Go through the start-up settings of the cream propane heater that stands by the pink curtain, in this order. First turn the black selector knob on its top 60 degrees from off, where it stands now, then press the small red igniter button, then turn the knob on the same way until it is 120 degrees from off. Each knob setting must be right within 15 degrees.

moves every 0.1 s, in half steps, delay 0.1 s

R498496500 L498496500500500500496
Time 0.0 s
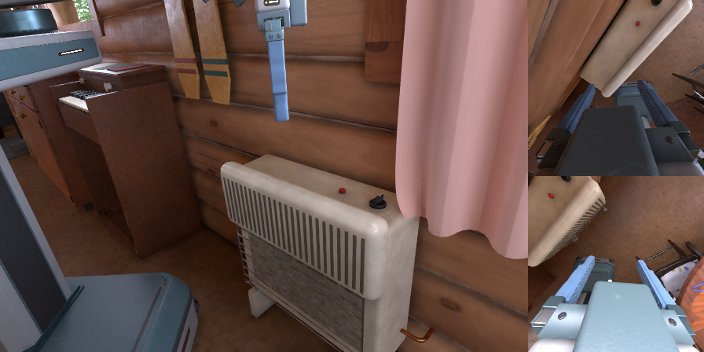C526 R503532368500600500495500400080e478469372 L506532465500600500496500400080e481469466

L506496489502496498500
L519496470503488493489
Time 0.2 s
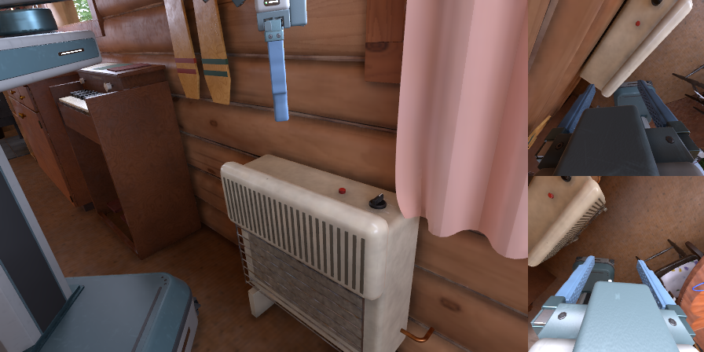C526 R503532368500600500495500400080e478469372 L506532465500600500496500400080e481469466

L532496452504480489500
L542494438505474485493
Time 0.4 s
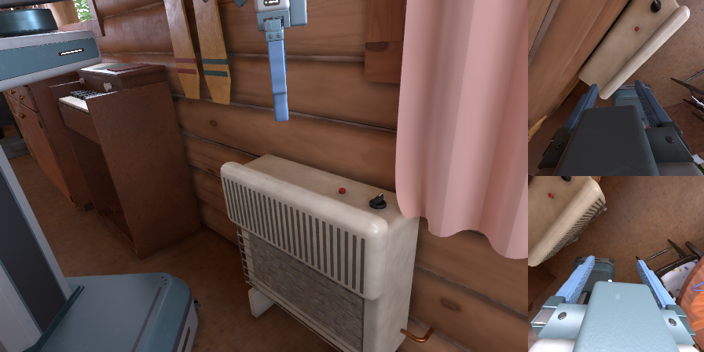C526 R503532368500600500495500400080e478469371 L508532461503600502502502400069e482469463

L549494430505470483500
L550492428505470483493
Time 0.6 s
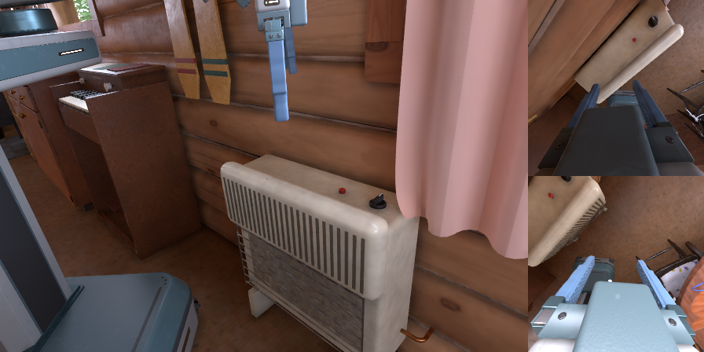C526 R503532368500600500495500400080e478469372 L513532453508600504512503401062e483469456

L553492430503470481500
L553490432503470481493
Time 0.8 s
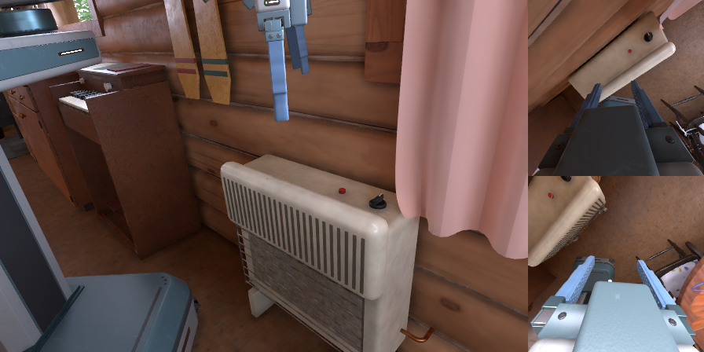C526 R503532368500600500495500400080e478469372 L519531446513599508523504403055e485469448

L555488433503470481500
L555486433500472480493
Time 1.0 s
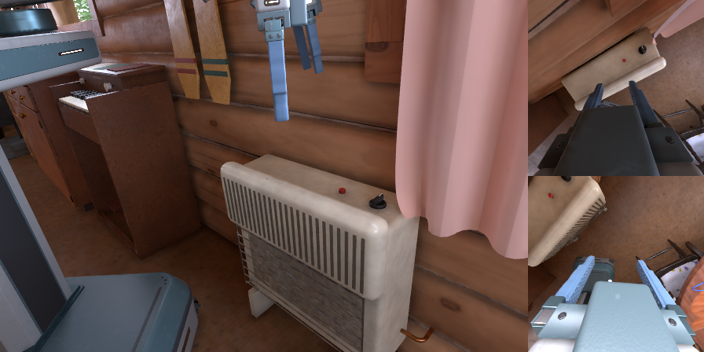C526 R503532368500600500495500400080e478469372 L527530437521597511537503407048e489469436

L556486435500472480500
L556484437500470480493
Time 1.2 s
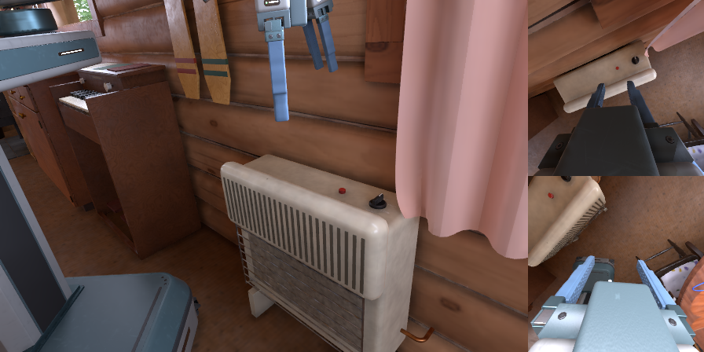C526 R503532368500600500495500400080e478469372 L533529430526595514547500412041e492469429

L560484437498472478500
L560482437498472478496
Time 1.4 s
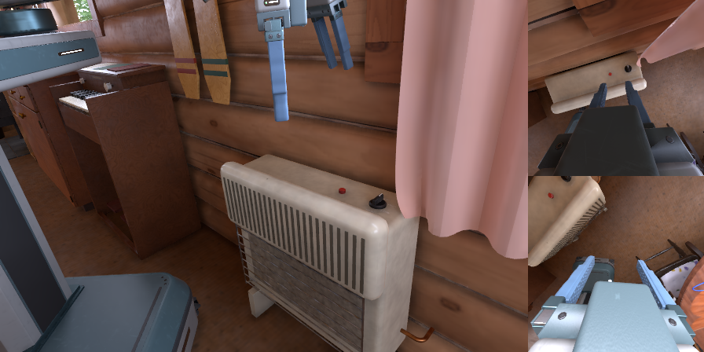C526 R503532368500600500495500400080e478469372 L539528423532593517556496417034e496469421

R498496500 L553482446497474480500
L543484458497480484500
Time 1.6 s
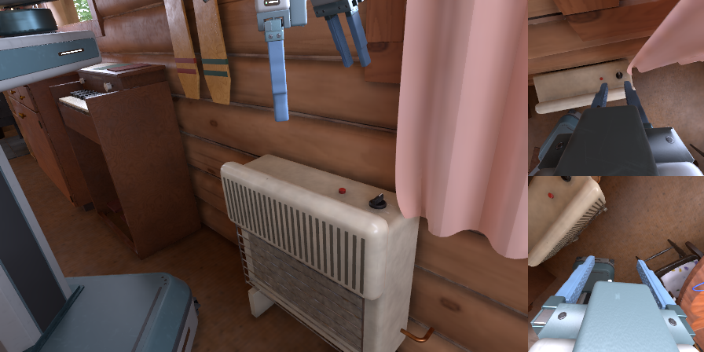C526 R503532368500600500495500400080e478469372 L544527418536591519562492422030e497469417

L528488473498488488500
hold
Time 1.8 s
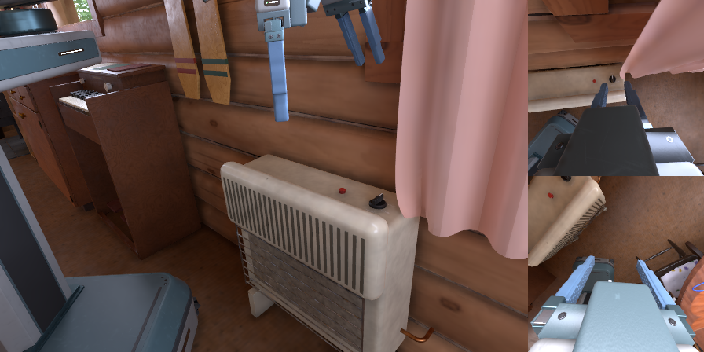C526 R503532368500600500495500400080e478469372 L549526413540589521567488427030e501469410

hold
hold
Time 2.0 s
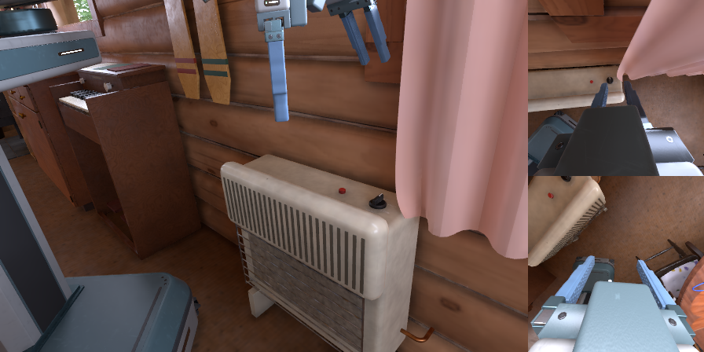C526 R503532368500600500495500400080e478469372 L549525413540589521567487427030e501469410

hold
hold
R498502500 L498500500
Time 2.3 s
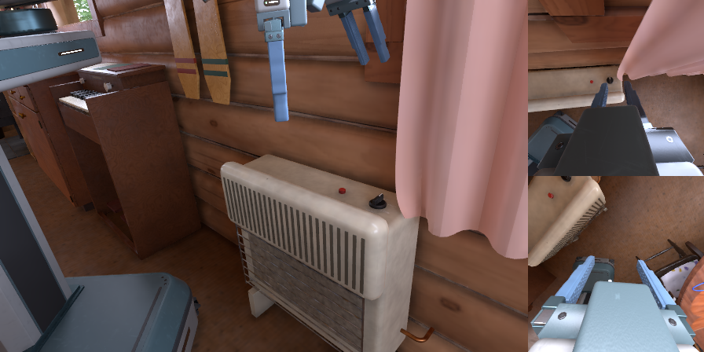C526 R503532368500600500495500400080e478469371 L549525413540589521567487427030e501469410

R498508500e500512500 L498508500e502512500
R498518500e500522500 L498518500e502522500
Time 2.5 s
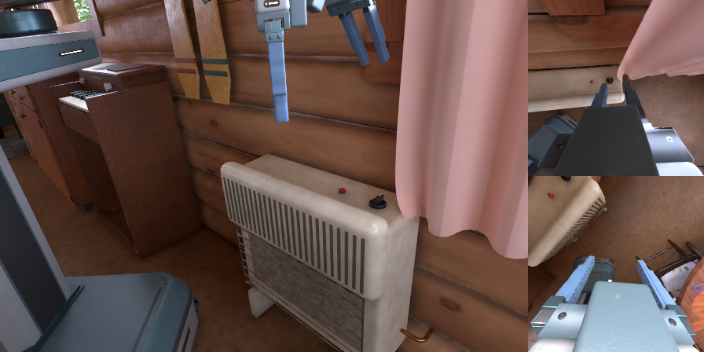C526 R503533368500600500495500400080e478470371 L549527413540589521567487427030e501470410

R498526502e500530500 L498526500e502530500
R498536502e502538500 L498534502e502538500
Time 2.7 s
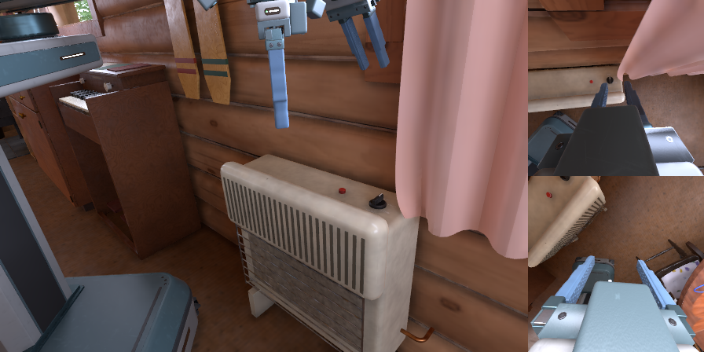C526 R503536368500600500495500400080e478473371 L549530413540589521567487427030e501473410

R498542500e502542500 L498542500e504542501
R498550500e502546500 L498550500e506546501
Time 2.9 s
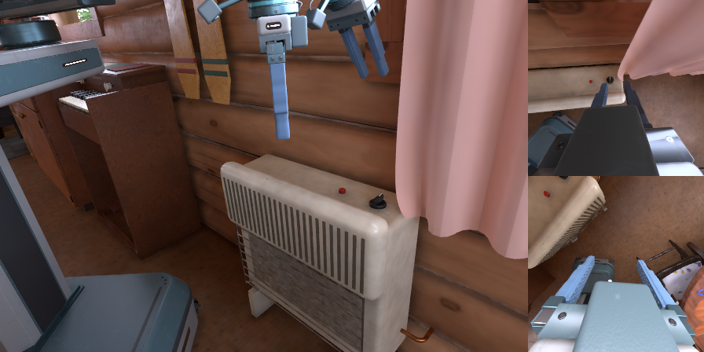C526 R503540368500600500495500400080e478476372 L549533413540589521567487427030e501476410

R500556500e502546500 L498554500e511546502
R498554500e502544500 L498552502e509544503
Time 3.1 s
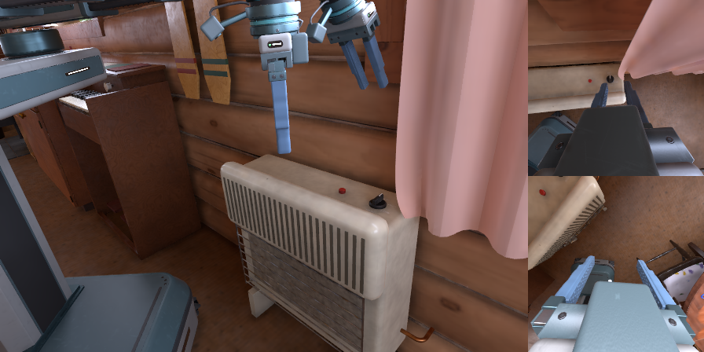C526 R503545368500600500495500400080e478481371 L549538413539590521567487427030e501481410

R498554500e500544500 L500552502e504544501
R498554500e500544500 L498550500e504544499
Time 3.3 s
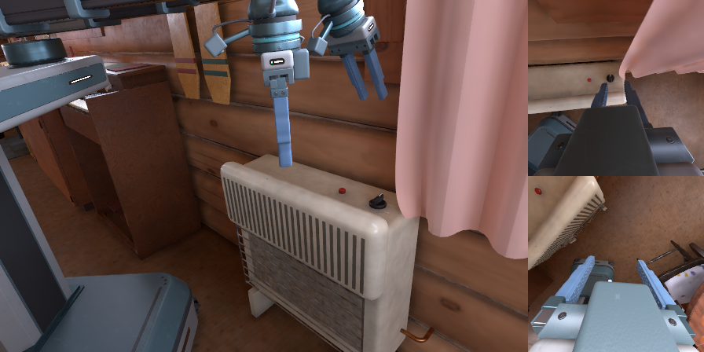C526 R503551368500600500495500400080e478488371 L549545413539590520567487427030e502488410

R498556502e502544500 L498552500e504544499
R498554502e500544500 L498550500e502544500
